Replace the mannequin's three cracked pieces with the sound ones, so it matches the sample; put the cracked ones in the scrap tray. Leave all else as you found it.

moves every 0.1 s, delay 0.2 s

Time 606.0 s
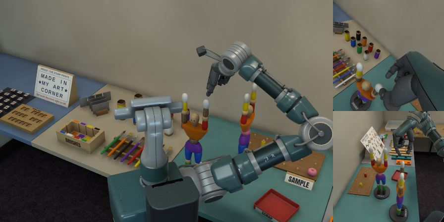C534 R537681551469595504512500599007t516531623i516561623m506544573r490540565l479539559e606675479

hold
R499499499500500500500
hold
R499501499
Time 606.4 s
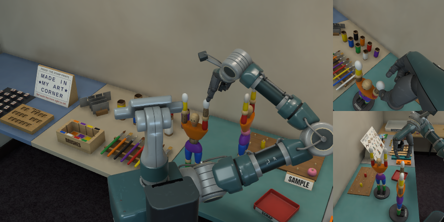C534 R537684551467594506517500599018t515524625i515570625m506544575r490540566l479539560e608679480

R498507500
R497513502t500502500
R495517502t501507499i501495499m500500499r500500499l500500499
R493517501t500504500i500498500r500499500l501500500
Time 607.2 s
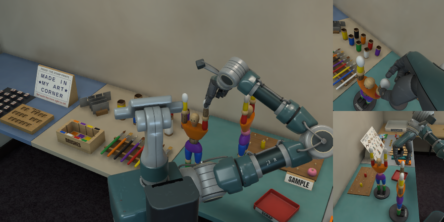C534 R536692552466594506517500599013t515528624i515567625m506544574r490540566l479539559e609684482

Rt500503500
Rt500502499i500498499
Rt501507498i501495498m500500497r500500498l500500498
Rt501509497i501493497r500500497
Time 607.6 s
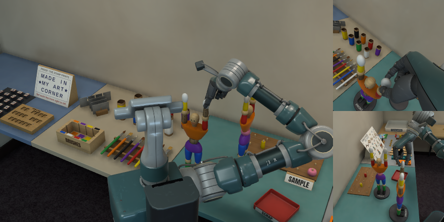C534 R535693552466594506517500599006t515532625i515562626m506543574r490540566l479539560e609684482

R499498499i501493498m500500497r500500497l500500497
R499495499m500500497r500500497
R498491499m500500497r500500497l501500498
R498487499t500507498i501492498m500500497r500500497l501501498
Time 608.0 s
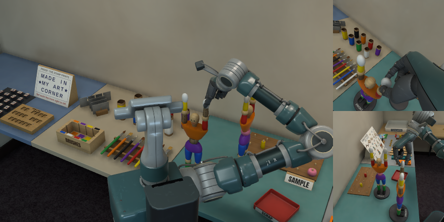C534 R535693552466594506517500599005t515533624i516562625m506544572r490540564l479539558e609684482

R501486503
R505487508m500500497r500500497l500500498
R513493519500499500500
R522501531m500500497r500501497l500500498
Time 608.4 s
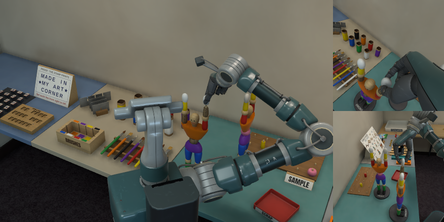C534 R535689552466594506517500599005t515534624i515562625m506544568r490540560l479540555e608680481

R528509541500498500500
R531513545500497500500t501507498m500501497l500501498
R531515546500497499500
R532516544501497499500r499501499l500501499
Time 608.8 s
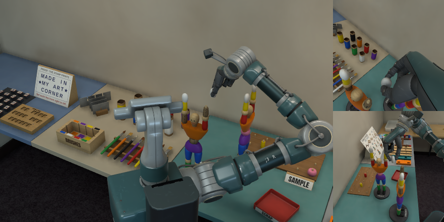C534 R544688564466594505515500599005t515534624i515562625m507544565r491541557l479540552e608682485

R533518542501496499500
R534520541500496500500
R535522540500496499500
R536523537501497499500
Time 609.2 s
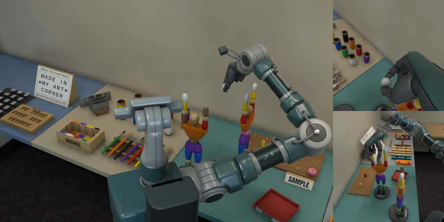C534 R557695582466594502509501600005t515533624i515562625m507545563r490542556l478541551e608686491

R537527532501497499500
R538530528501497500500
R538535523501497500500
R537538518501497500500
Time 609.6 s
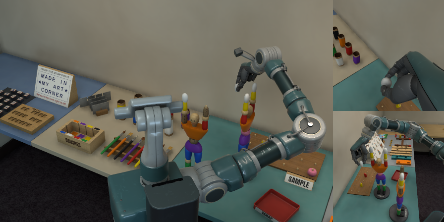C534 R572705598467594500504501600005t515533624i515562625m507545563r490542556l478541551e606687497

R536542512500498499500
R534544507
R531547503
R527550499
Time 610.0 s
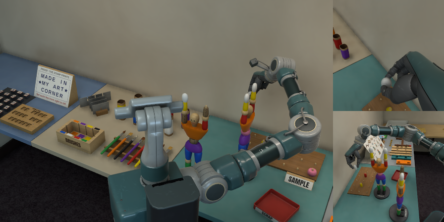C534 R586719606467594499500501600005t515533624i515562625m507545563r490542556l478541551e605691502

R523552496
R519553493
R516554491
R513555490
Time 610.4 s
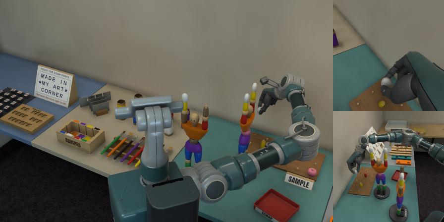C534 R600742608467594498499501600005t515533624i515562625m507545563r490542556l478541551e607700502

R509549490
R505538492
R502523495
R500509497
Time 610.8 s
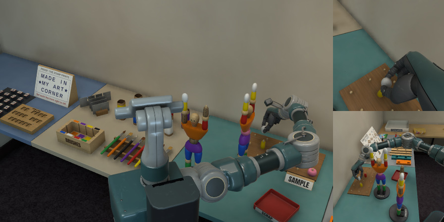C534 R606764605467594498499502600005t515533624i515562625m507545563r490542556l478541551e608706502

hold
R498498497
hold
R498499498
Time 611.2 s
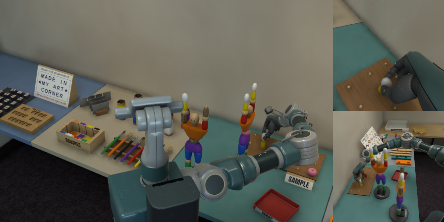C534 R607771605467595499500501600005t515533624i515562625m507545563r490542556l478541551e607706503

R498500500501500499500
R498501500
R499502499501500499500
R499502497
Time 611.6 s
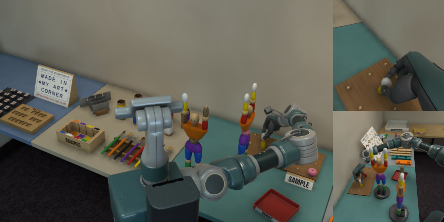C534 R607771606468595499500500600005t515533624i515562625m507545563r490542556l478541551e607705504

R499502497
R499502497
hold
hold
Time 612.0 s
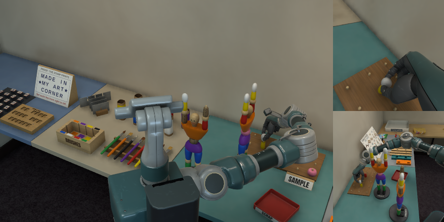C534 R607773606469595500500500600005t515533624i515562625m507545563r490542556l478541551e606705504

hold
hold
hold
R498498496
R497497495
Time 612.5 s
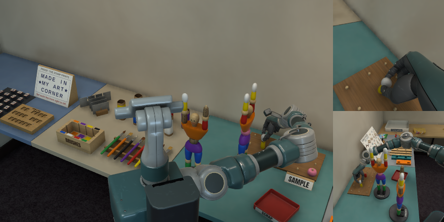C534 R607773606469595500499500600005t515533624i515562625m507545563r490542556l478541551e606704505

hold
hold
hold
R499502497
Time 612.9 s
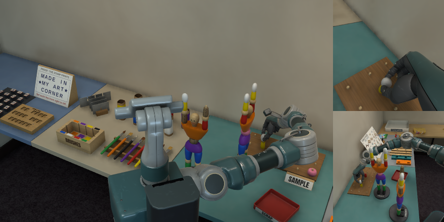C534 R607773605469595500500500600005t515533624i515562625m507545563r490542556l478541551e607705504

R500505497t501505499i501494499r500501500
R500504497t500502500i500498500
Rt500499500i500501500r500499500
Rt500499500r500499500
